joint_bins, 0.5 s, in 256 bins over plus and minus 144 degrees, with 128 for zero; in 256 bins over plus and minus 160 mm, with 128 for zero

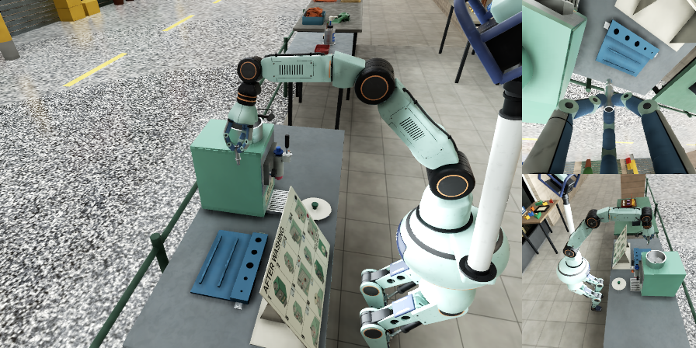R joints 2 28 57 14 75 -90, 621 36 1132, 19 23 -95, 5 97 24, 10, tips 0 -12 146, 11 6 146, -12 7 145. Torso joints 242. Base. Camera 302 924 1714, 21 -78 -59, -97 -24 -4

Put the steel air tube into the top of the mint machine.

136 129 115 126 133 137 0 128 128 128 128 128 128 128 128 128 128 128 128 128
